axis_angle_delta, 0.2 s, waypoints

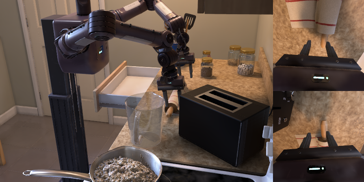R 526 -190 986, 13 0 -99, -99 3 -13, 48. L 539 161 987, 14 0 -99, -99 4 -14, 48. Base. Camera 695 -1361 1559, -25 88 -40, 96 26 -4

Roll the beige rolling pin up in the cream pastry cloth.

right position: -2.1 -0.2 -0.1; rotation: -0.03 -1.00 0.00 6.8
left position: -2.1 0.3 -0.1; rotation: -0.07 -1.00 0.00 6.4
